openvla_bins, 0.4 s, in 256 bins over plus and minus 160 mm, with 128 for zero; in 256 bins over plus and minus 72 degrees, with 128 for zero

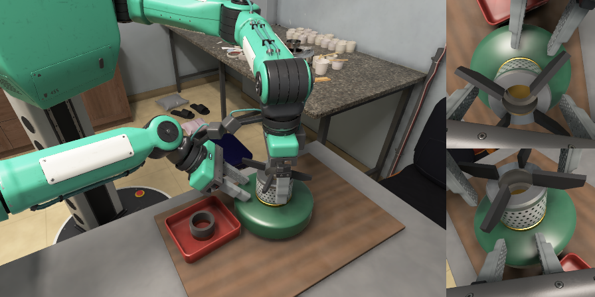R 43 84 616, 78 50 37, -1 60 -80, 40. L 110 58 588, 6 80 59, 0 -59 80, 110. Base. Camera 518, -4 -80 -60

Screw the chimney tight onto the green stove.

118 100 106 128 128 128 188 126 98 114 128 122 124 255 128 128 128
